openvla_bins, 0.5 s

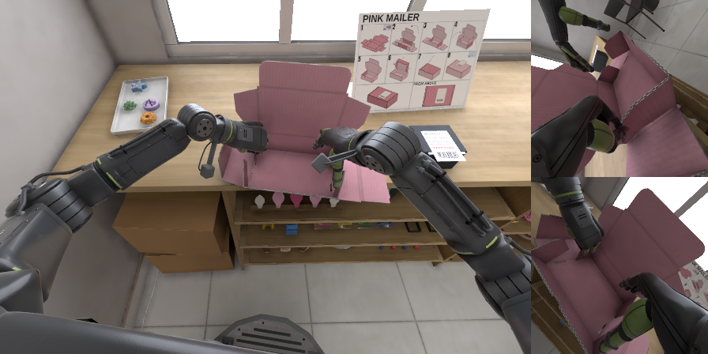R 148 -33 603, 0 48 87, -27 -84 47, 96, tips 15 -12 123, 21 104 125, 4 106 125, -13 107 122, -28 105 102. L -27 -73 712, 7 14 99, -100 0 7, 0, tips 12 -40 123, 17 -51 125, 6 -45 63, -10 -43 56, -22 -42 51. Base. Head 8 53. Camera 1370, 0 -60 -80

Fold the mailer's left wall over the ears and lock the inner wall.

138 145 122 141 171 196 255 128 128 128 128 128 128 128 128 128 128 128 128 128 128 128 128 128 128 128 128 128 0 128 128 128 128 128 128 128 128 128 128 128 128 128 128 128 128 128 128 128 128
